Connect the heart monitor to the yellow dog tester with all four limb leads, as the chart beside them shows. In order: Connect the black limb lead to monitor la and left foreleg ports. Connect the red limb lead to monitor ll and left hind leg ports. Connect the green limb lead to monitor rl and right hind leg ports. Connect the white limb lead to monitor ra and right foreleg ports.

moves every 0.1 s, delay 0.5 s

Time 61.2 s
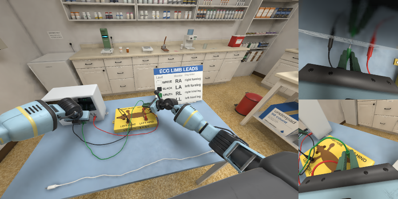C539 R489625388424546546551500586011e575600300 L392631357478592533597517518011e380558269

R500509501 L499500507
R500510501500500499500 L499500508
R500510501 L499500507
R500512501 L499500508
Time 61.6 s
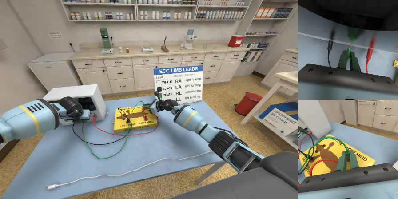C539 R489627388424546546551500586011e574601300 L391631359478592532597517518011e381558270

R500514501 L498500510
R500515501 L498500511
R500517502 L498500512
R500515501
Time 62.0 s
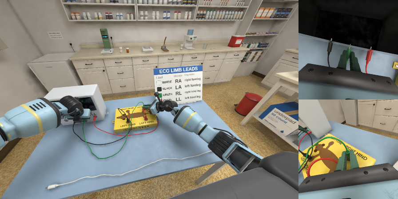C539 R489628389423545546551499586011e574601300 L391631360478592532597517518011e383559272

L498500510
hold
hold
R500510501 L499500507
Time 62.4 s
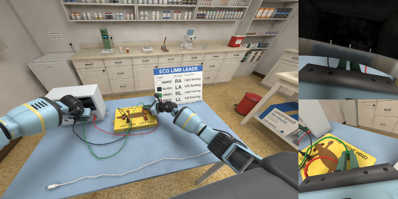C539 R489629389423544546551499586011e573602300 L391631362478592531597517518011e384559273

R500506501 L500500504
R500503501 L500500501
R500500501 L501500500
R501499501 L501500499
R501498501
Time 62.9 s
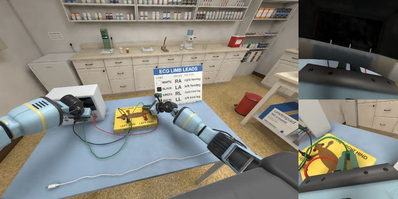C539 R489629389423544546551499586011e573602300 L391631362478592531597517518011e384559274

hold
hold
R501499501501500500519 L501500499500500500519
hold
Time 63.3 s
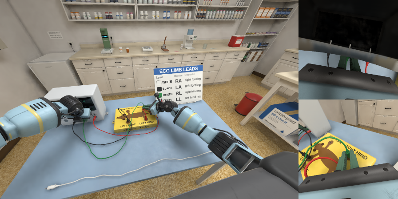C539 R489629388424546545551500586011e574601299 L391631361478592533597517518011e383559271

R500501500 L500500500
R500501499 L499500500
R503496497 L501496498
R508488495 L503490493
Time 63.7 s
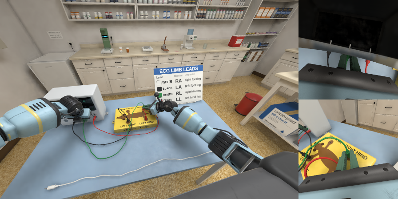C539 R489629388424546545551500586011e574601299 L391631360478592533597517518011e383559271

R516481490499500498500 L506484485500498500500
R522476485499499496500 L507482477500496500500
R529476478499497492500 L508484470501492500500
R533480472499495488500 L508488465501488499500e484488483
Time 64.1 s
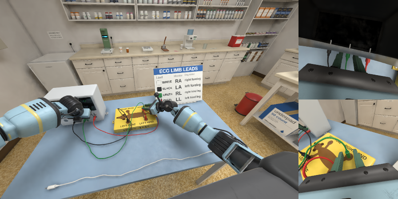C539 R489629388424546546551499586030e575601299 L391630360478592533597517518030e382558271

R534486470498495485500 L506491465501485499500
R533492470498494483500 L505494467502485500500
R531497471498494482500 L505499469502485500500
R529499472497494483500 L504498471501485499500
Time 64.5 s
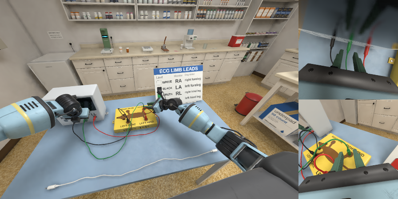C539 R497619383426550545550498586030e588598298 L394623353476591533596517522030e376554265

R528501474497493483500 L503499472501485499500
R528503474498493482500 L503500473502485500500
R527504475498494482500 L503501474502485500500
R527504475497494482500 L503501475501485500500
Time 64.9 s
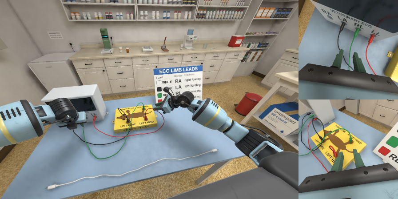C539 R511614370436567538542489590030e602590296 L396620338470591530589516543030e370551259

R527505475497494482500 L502501475501485500500
R527505476498494483500 L503501476502485499500
R526506476498493483500 L503502476502485499500
R526506476497493482500 L502502476501485500500
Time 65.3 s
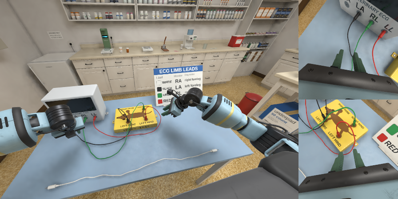C539 R524614358453583531530482594030e609583294 L398620326464590525577513562030e368552255

R526506477497494482500 L502502477501485500500
R526507477498494482500 L502503477502485500500
R526507477498494482500 L502503477502485500500
R526507477498494483500 L501503477502485500500e498501496
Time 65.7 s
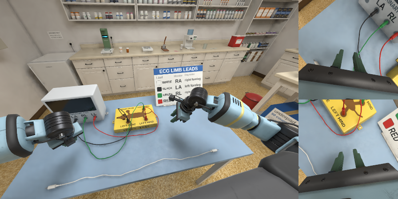C539 R535616347473593525517479596030e614578293 L399620315460590519561510579030e366553252

R527507478498495483500 L501503478501485499500
R527508478498495483500 L502504478501485499500
R526508479498494482500 L502504478502485500500
R526508479498494482500 L501505478502485500500
